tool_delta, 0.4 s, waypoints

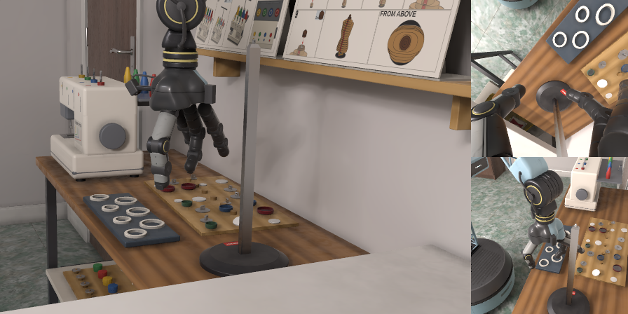R -89 255 1086, 1 100 1, 39 -2 92, 78, tips 0 -59 176, 30 125 157, 0 42 172, -30 125 157. Camera 418, 1 21 98, 100 -4 0

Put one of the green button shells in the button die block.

R505588539499499532470t500515492i500500500m500483488r500500500
